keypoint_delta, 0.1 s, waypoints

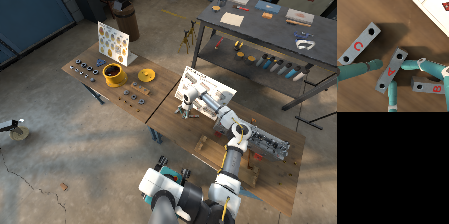R 140 986 466, 0 100 1, 91 1 -42, 35, tips 0 -26 201, 19 11 200, -20 12 200. Base. Camera 1008, 0 90 44, 100 0 0

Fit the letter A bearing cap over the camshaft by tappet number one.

R498499501514501494492500504t500514499i499499500m503498500 B500500500
